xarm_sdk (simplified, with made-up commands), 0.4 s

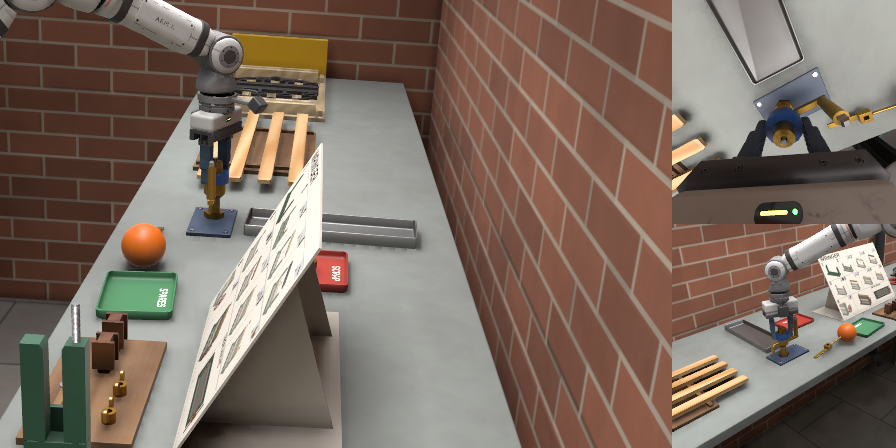R 489 480 91, 0 0 -100, -20 -98 0, 49. Camera 1023 -1226 636, -16 93 -33, 98 20 7
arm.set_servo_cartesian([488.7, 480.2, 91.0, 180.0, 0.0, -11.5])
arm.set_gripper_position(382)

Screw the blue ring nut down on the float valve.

arm.set_servo_cartesian([488.7, 480.2, 89.0, 180.5, -0.1, -63.8])
arm.set_gripper_position(307)
